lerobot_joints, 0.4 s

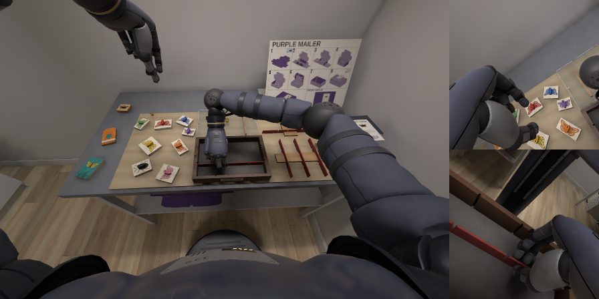R joints 78 12 -90 77 119 -101 -110, 410 -13 40, -10 0 -99, -99 4 10, 8, tips 15 36 124, 24 58 125, 6 58 125, -10 43 56, -22 42 51. L joints 117 41 -79 113 85 -96 71, 481 129 348, 0 0 -100, -100 0 0, 14, tips 15 -26 124, 15 -66 126, 6 -44 74, -10 -40 66, -21 -39 60. Torso joints 622. Base. Camera 123 -5 523, 58 -4 -81, -6 -100 0
{"right_j1.pos": 77.7, "right_j2.pos": 12.0, "right_j3.pos": -89.6, "right_j4.pos": 77.3, "right_j5.pos": 118.6, "right_j6.pos": -101.5, "right_j7.pos": -109.5, "right_grip.pos": 8, "right_thumb_x.pos": 14.8, "right_thumb_y.pos": 35.6, "right_thumb_z.pos": 124.3, "right_index_x.pos": 23.6, "right_index_y.pos": 57.9, "right_index_z.pos": 125.5, "right_middle_x.pos": 6.3, "right_middle_y.pos": 58.3, "right_middle_z.pos": 125.2, "right_ring_x.pos": -10.1, "right_ring_y.pos": 43.0, "right_ring_z.pos": 55.9, "right_little_x.pos": -22.2, "right_little_y.pos": 41.8, "right_little_z.pos": 50.9, "left_j1.pos": 117.0, "left_j2.pos": 41.4, "left_j3.pos": -79.5, "left_j4.pos": 113.3, "left_j5.pos": 84.7, "left_j6.pos": -96.5, "left_j7.pos": 70.9, "left_grip.pos": 14, "left_thumb_x.pos": 14.8, "left_thumb_y.pos": -26.2, "left_thumb_z.pos": 124.1, "left_index_x.pos": 15.5, "left_index_y.pos": -66.4, "left_index_z.pos": 125.6, "left_middle_x.pos": 6.2, "left_middle_y.pos": -43.8, "left_middle_z.pos": 74.2, "left_ring_x.pos": -9.7, "left_ring_y.pos": -40.2, "left_ring_z.pos": 65.9, "left_little_x.pos": -21.1, "left_little_y.pos": -39.4, "left_little_z.pos": 59.7, "t1.pos": 622.1, "forward.pos": 0.0, "left.pos": 0.0, "turn_left.pos": 0.0}

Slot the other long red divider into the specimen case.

{"right_j1.pos": 79.1, "right_j2.pos": 15.9, "right_j3.pos": -87.0, "right_j4.pos": 80.3, "right_j5.pos": 120.8, "right_j6.pos": -100.9, "right_j7.pos": -104.2, "right_grip.pos": 17, "right_thumb_x.pos": 14.8, "right_thumb_y.pos": 31.6, "right_thumb_z.pos": 124.3, "right_index_x.pos": 23.6, "right_index_y.pos": 62.6, "right_index_z.pos": 125.5, "right_middle_x.pos": 6.3, "right_middle_y.pos": 62.2, "right_middle_z.pos": 125.2, "right_ring_x.pos": -10.0, "right_ring_y.pos": 39.0, "right_ring_z.pos": 63.5, "right_little_x.pos": -21.1, "right_little_y.pos": 39.6, "right_little_z.pos": 58.7, "left_j1.pos": 117.1, "left_j2.pos": 41.3, "left_j3.pos": -79.5, "left_j4.pos": 113.2, "left_j5.pos": 84.7, "left_j6.pos": -96.5, "left_j7.pos": 71.0, "left_grip.pos": 15, "left_thumb_x.pos": 14.8, "left_thumb_y.pos": -26.1, "left_thumb_z.pos": 124.1, "left_index_x.pos": 15.3, "left_index_y.pos": -66.8, "left_index_z.pos": 125.6, "left_middle_x.pos": 6.1, "left_middle_y.pos": -43.7, "left_middle_z.pos": 74.2, "left_ring_x.pos": -9.8, "left_ring_y.pos": -39.7, "left_ring_z.pos": 65.8, "left_little_x.pos": -20.5, "left_little_y.pos": -39.4, "left_little_z.pos": 59.2, "t1.pos": 622.1, "forward.pos": 0.0, "left.pos": 0.0, "turn_left.pos": 0.0}
